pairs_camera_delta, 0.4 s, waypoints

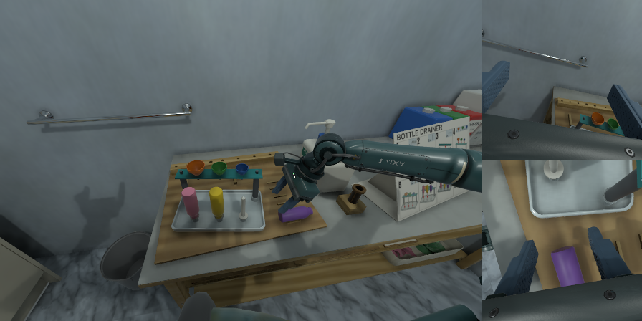R 118 118 515, -41 69 60, -13 -69 71, 57. L -368 -88 102, -10 -44 89, 99 -12 5, 110. Base. Head -12 36. Camera 514, 0 -81 -59

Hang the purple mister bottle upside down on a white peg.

R: position x=+43 y=+10 z=+16 rotation rx=-1.6 ry=+13.3 rz=-23.7 | L: position x=+0 y=+0 z=+0
